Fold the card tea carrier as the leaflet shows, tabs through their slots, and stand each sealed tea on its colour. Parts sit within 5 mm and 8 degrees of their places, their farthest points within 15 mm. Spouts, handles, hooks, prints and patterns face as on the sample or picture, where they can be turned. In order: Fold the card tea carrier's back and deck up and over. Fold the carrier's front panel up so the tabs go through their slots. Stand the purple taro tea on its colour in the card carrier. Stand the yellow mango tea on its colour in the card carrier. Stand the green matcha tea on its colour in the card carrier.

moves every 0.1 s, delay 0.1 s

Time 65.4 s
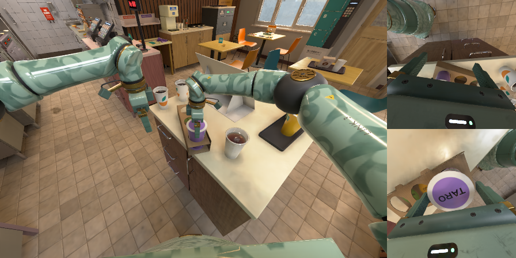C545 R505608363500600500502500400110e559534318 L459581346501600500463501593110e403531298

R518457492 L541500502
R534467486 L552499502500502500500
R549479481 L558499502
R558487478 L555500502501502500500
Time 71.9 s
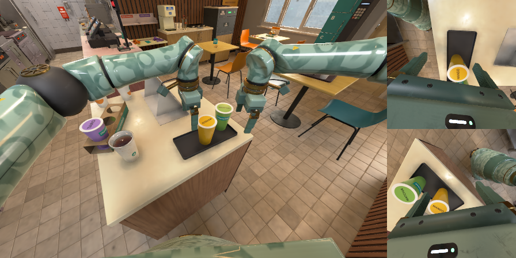C545 R548584347500600500502500400110e604517302 L498582348501600500467500595110e437531308

R499499499 B523470504
B521473504
B518476504
B516479503
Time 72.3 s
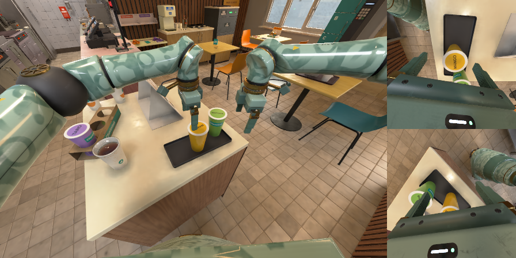C545 R548584347500600500502500400110e604517302 L498582348500600500467500595110e436531308

B513483502
B510488502
B506492501
hold
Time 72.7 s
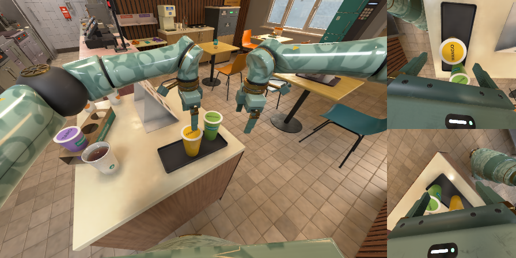C545 R548584347500600500502500400110e604517302 L498582348500600500467500595110e436531308

hold
hold
hold
hold
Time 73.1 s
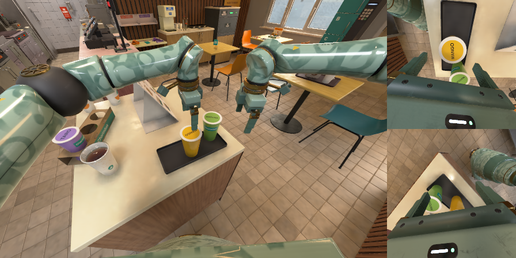C545 R548584347500600501502501400110e604517302 L498581348501600500467500595110e437531309

hold
hold
hold
L500505500
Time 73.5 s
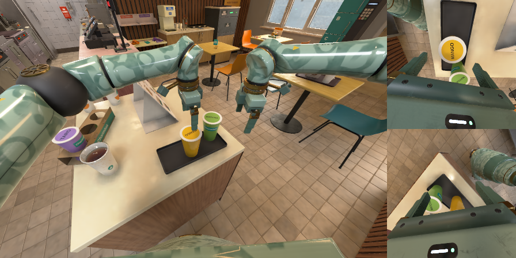C545 R548584347500600500502500400110e604517302 L498582348501600500467500595110e437531308

L501511501
L502518502
L502521502
L502519501
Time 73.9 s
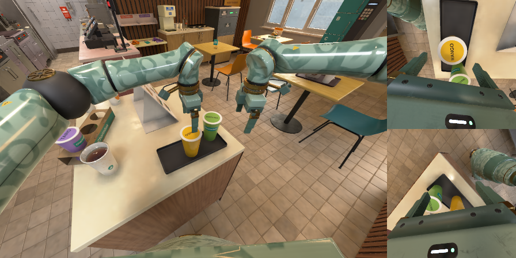C545 R548584347500600500502500400110e604517302 L499586349501600500467501595110e437533308

L501514501
L501507500
hold
L500499499
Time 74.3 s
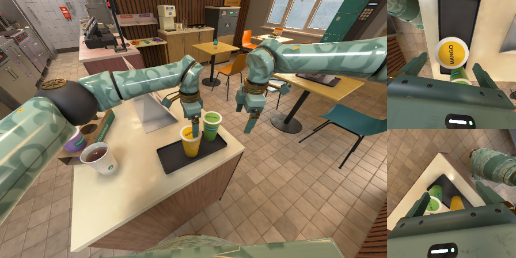C545 R548584347500600500502500400110e604517302 L499593349501600500467501595110e438537309

hold
L500500500500499501500
hold
L500503500500500500500
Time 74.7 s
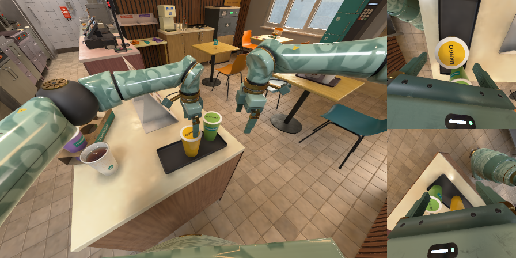C545 R548584347500600500502500400110e604517302 L500593349500600500467500594110e439537309

L500508500
L500516500
L500524499
L500529499
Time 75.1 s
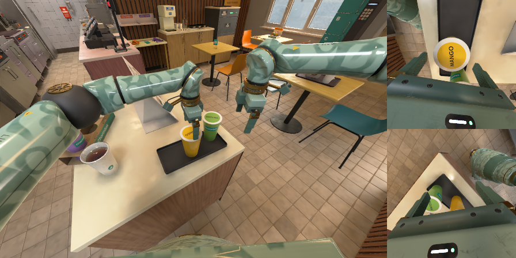C545 R548584347500600500502500400110e604517302 L500598350500600500467500594110e439539309

L500530499
L499526500
L499520500
L500512499
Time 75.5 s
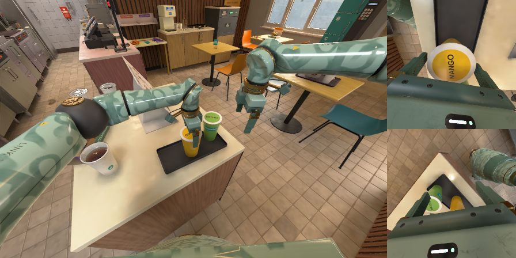C545 R548584347500600500502500400110e604517302 L500610350500600499467501594110e439547308

hold
hold
hold
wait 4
L500499499500500500496
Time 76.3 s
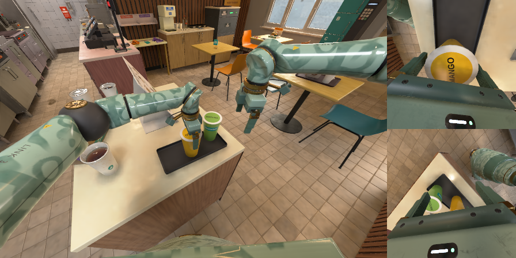C545 R548584347500600500502500400110e604517302 L500612350500600500467500594110e440549308

hold
L500499500500500500496
hold
L500500499500500500496
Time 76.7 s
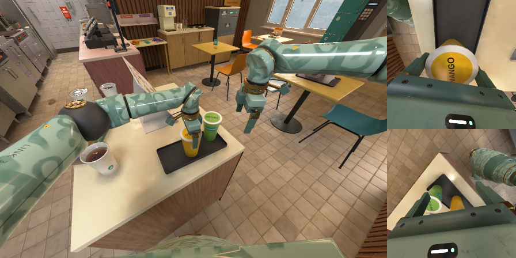C545 R548584347500600500502500400110e604517302 L500612350500600500467500594102e440549308

hold
L500500499500500500496
hold
hold
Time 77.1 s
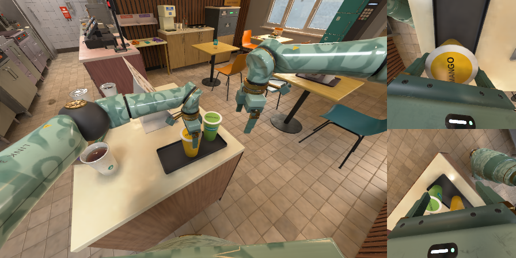C545 R548584347500600500502500400110e604517302 L500612350500600500467500594099e440549308

hold
R495501505500503500500 L500493499
R489504512500506500500 L500484499
R482507520500510500500 L500474501
R475509527500513500500 L499465500501501500500
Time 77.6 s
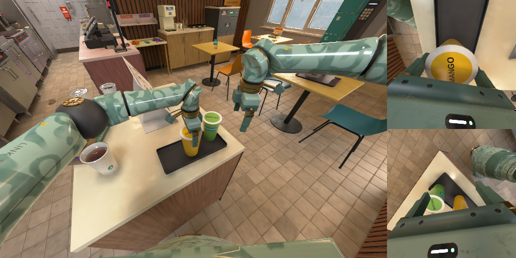C545 R545585351500600500496500400110e601518304 L500608349500600499467501594099e439547308

R469511534501517500500 L498461496501507500500
R465513538501519500500 L496461492500514500500
R467513536501518501500 L493465486500524500500
R472511532501515501500 L489470482500531499500
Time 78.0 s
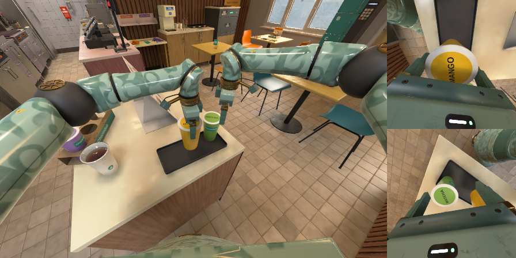C545 R531591365501600499471500404110e583523313 L498593347500600500482500598099e437538309

R479508524501511500500 L488473479500535500500
R485504515501508500500 L488474479500537500500
R493502507 L489475478500538500500
L489475478500538500500
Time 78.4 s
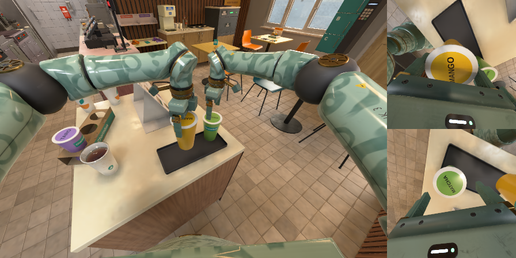C545 R523594375500600499457500410110e567528317 L493582339500600500534500594099e428528307

L489475479500537500500
L489476480501536500500
L490478482501532500500
R500499499 L491481485500527500500
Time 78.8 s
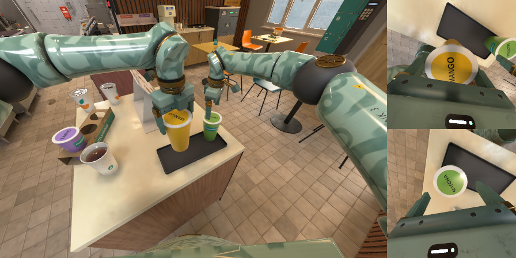C545 R523594375500600500457500410110e566529317 L488572330500600501578500562099e421520303

L494486489500520500500
L496491492500513500500
L498494496500506500500
hold
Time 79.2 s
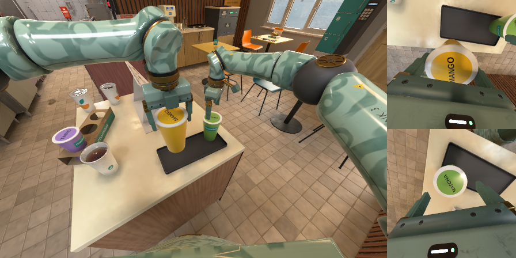C545 R523594375500600500457500410110e566529317 L486568326500600500592500539099e417516301

hold
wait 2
R501505500
R502513501
R502521501
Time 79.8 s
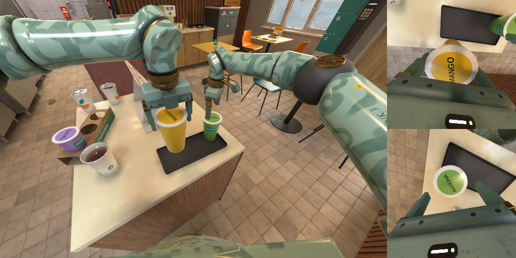C545 R523595375500600500457500410110e566529317 L486568326500600500592500539099e417515301

R501526501
R501529500
R500528499
R500523499
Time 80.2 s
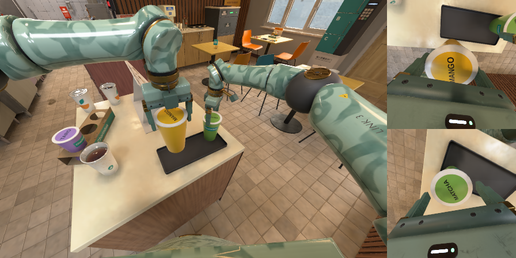C545 R524606376500600500457500410110e565536318 L486568326500600500592500539099e417515301

R500516499
R500508499
hold
hold
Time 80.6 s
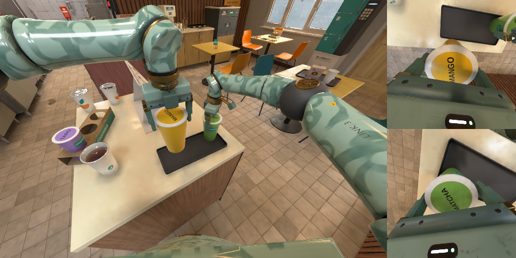C545 R524614375500600500457500410110e564541318 L486568326500600500592500539099e417515301

R500499499500500500496
hold
R500499500500500500496
hold
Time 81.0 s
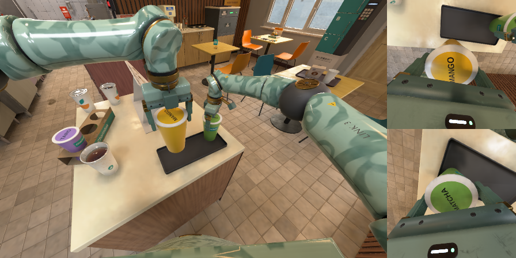C545 R524614376500600500457500410106e564541318 L486568326500600500592500539099e417515301

R500500499500500500496
hold
R500500499500500500496
hold
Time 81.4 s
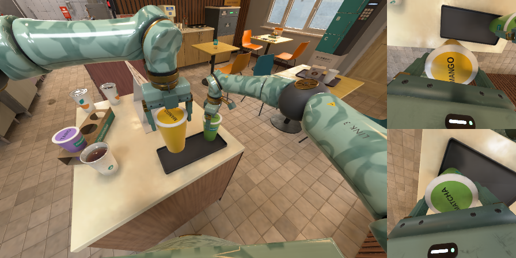C545 R524614376500600500457500410099e564541318 L486568326500600500592500539099e417515301

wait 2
R500491499
R500481499
R500469499
R501461497501498500500
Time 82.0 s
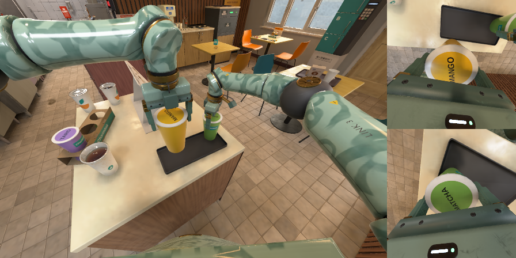C546 R524610375500600500457500410099e564539317 L486568326500600500592500539099e417515300

R508459496501489500500
R516464494500479500500
R523472492500469500500
R527478490500462500500
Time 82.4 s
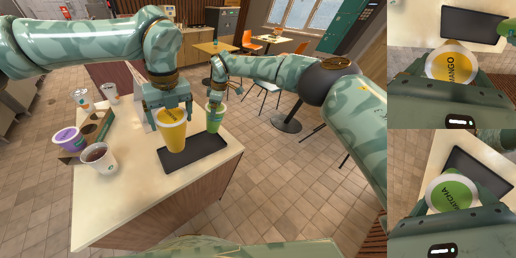C545 R527595374500600500472500404099e570529317 L486568326500600500592500539099e417515301

R529481489500459499500
R530481489500459499500
R530481490499458499500
R529481490499458500500
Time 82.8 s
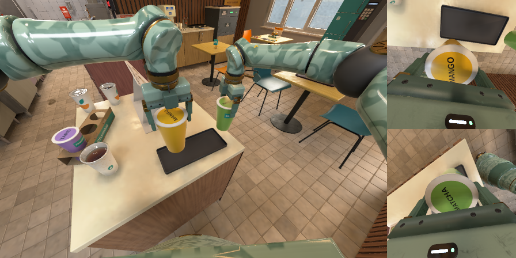C545 R540587371500600501531501405099e583522313 L486568326500600500592500539099e417515301

R529481489500459500500
R530481489500459500500
R530481489500458499500
R529481489500459499500
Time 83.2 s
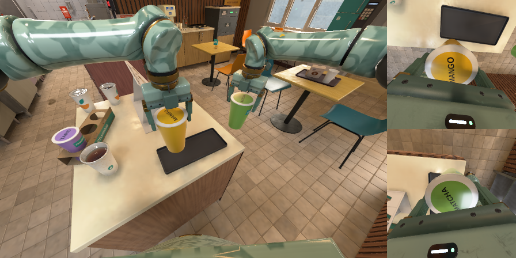C545 R552580367500600500581500441099e594517307 L486568326500600500592500539099e417515301

R529481490500459500500
R528481490500459500500
R526483490500463500500
R522484491500468500500
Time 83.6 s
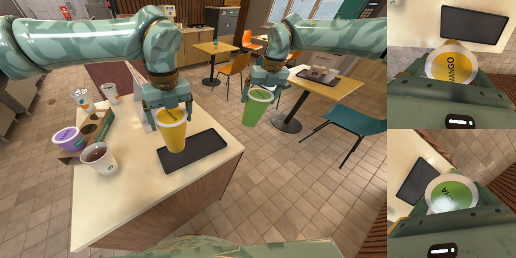C545 R565573363500600500600500500099e603512301 L486568326500600500592500539099e417515301

R516488493500476499500
R511491496500484499500
R505495498500492500500
hold
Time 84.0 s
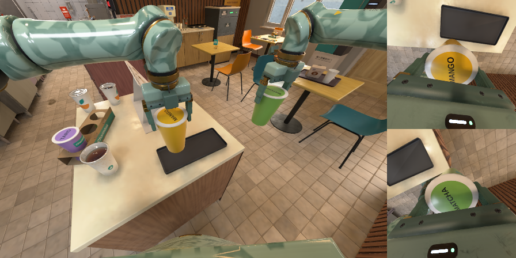C545 R573568360500600500593500537099e607510297 L486568326500600500592500539099e417515301

hold
hold
R500497498
B499501499
B496506498
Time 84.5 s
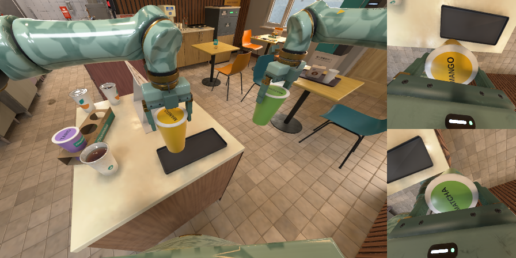C545 R573568360500600500592500539099e608510296 L486568326500600500592500539099e417515301

B491512496
B486519493
B482524491
B479529489
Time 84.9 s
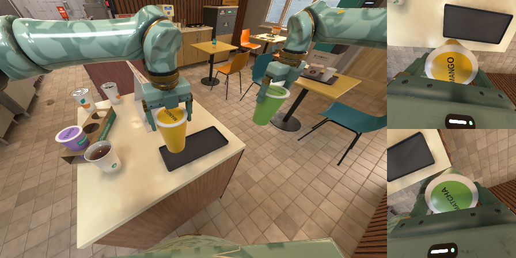C546 R573568360500600500592500539099e608510297 L486568326500600500592500539099e417515301

B476534488
B473537486
B471539486
B470540485
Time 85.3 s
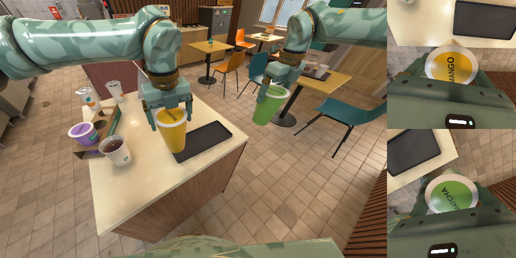C546 R573568360500600500592500539099e609510298 L486568326500600500592500539099e418515302

B470541485
B471540485
B473538486
B475535487
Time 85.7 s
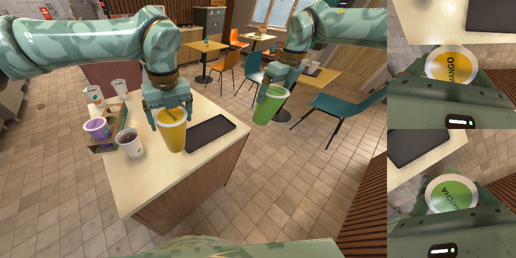C545 R573568360500600500592500539099e610510299 L486568326500600500592500539099e418515302

B477531489
B481526491
B485521492
B489515494
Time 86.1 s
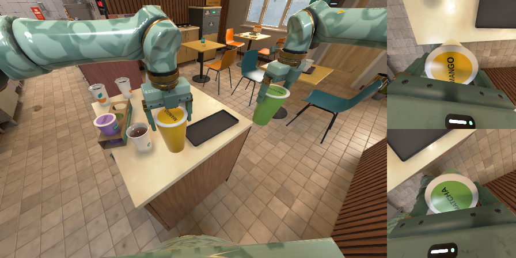C545 R573568360500600500592500539099e609510298 L486568326500600500592500539099e418515302

B493509497
hold
B498506498
B497513496
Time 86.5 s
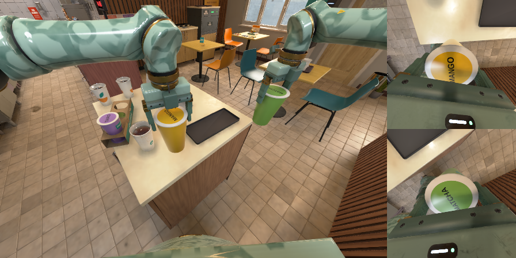C545 R573568360500600500592500539099e608510296 L486568326500600500592500539099e417515301

B494521493
L495497496500501499500 B492528492
B491535490
B489540488
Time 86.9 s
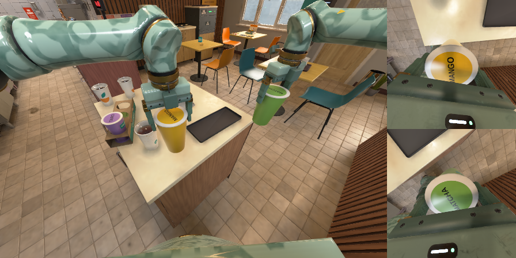C545 R573568360500600500592500539099e609510297 L486568326500600500592500539099e418515301

B488544486
B487547486
B487550485
B486550485
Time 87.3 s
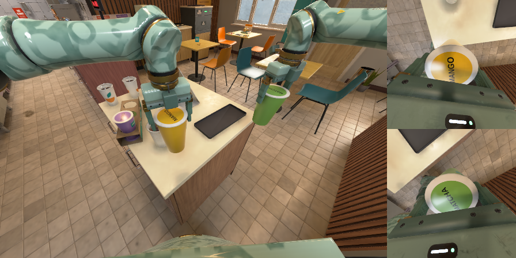C545 R573568360500600500592500539099e610510298 L486568326500600500592500538099e418515301

B487549485
B487547486
B488544487
B489539488
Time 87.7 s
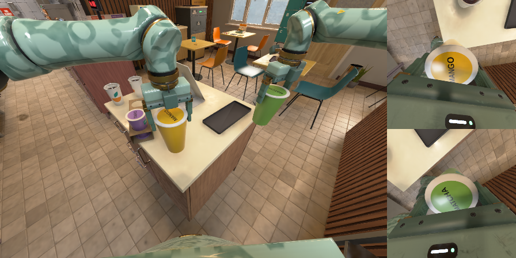C545 R573568360500600500592500539099e610510298 L486568326500600500592500538099e419515301

B491534490
B493528492
B494521494
B496513496
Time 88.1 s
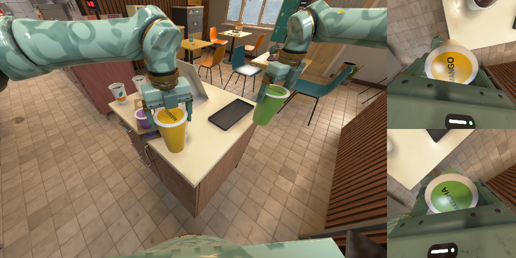C545 R573568360500600500592500539099e609510297 L486568326500600500592500538099e418515301

hold
B502505498
B506511496
B511521493
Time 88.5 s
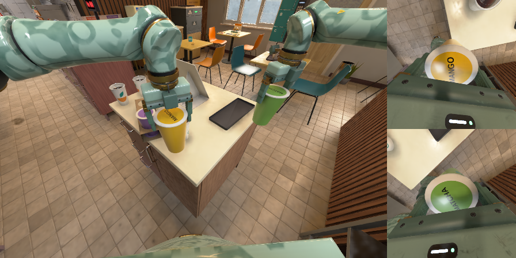C545 R573568360500600500592500539099e607510296 L485568326500600500592500538099e416515301

B515529491
B518536488
B521542486
B523546485
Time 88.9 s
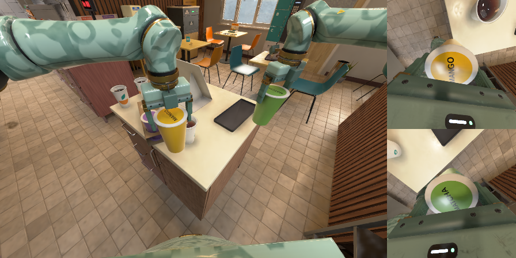C545 R573568360500600500592500539099e610510296 L486568326500600500592500539099e419515299

B524549484
B525550484
B526551484
B525549484
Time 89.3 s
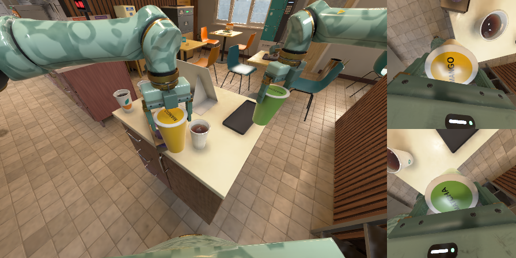C545 R573568360500600500592500539099e610510296 L486568326500600500592500538099e419515299

B522545485
B520540487
B517534489
B514528491
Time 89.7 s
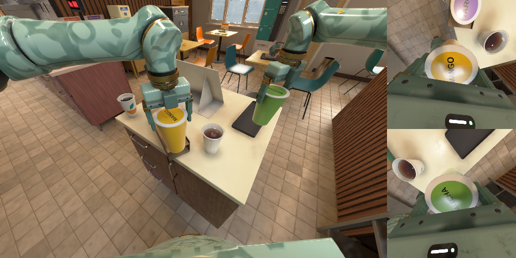C545 R573568360500600500592500539099e610510296 L486568326500600500592500538099e419515299

B510520494
B505511496
B502504498
B503503499
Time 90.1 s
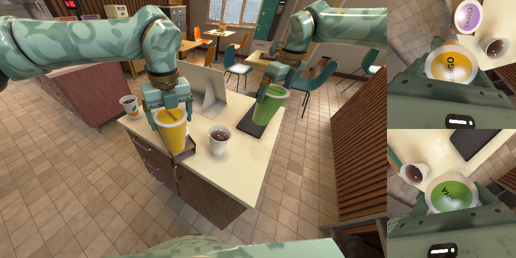C546 R573568360500600500592500539099e609510296 L486568326500600500592500538099e418515300

B506507498
B509513496
B513517494
B516521493
